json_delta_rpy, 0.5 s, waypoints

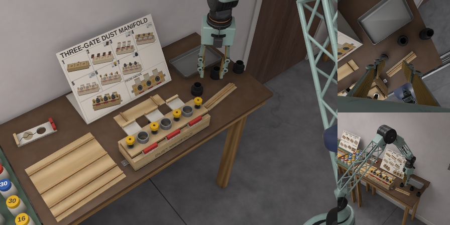R 792 -226 113, -2 1 -100, -65 -76 0, 66. Camera 69 573 1117, 50 -40 -77, -61 -79 1

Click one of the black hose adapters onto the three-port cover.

{"arm": {"position": {"x": 48.7, "y": -82.0, "z": -26.5}, "rotation": {"roll": -0.9, "pitch": -1.0, "yaw": 12.6}}}
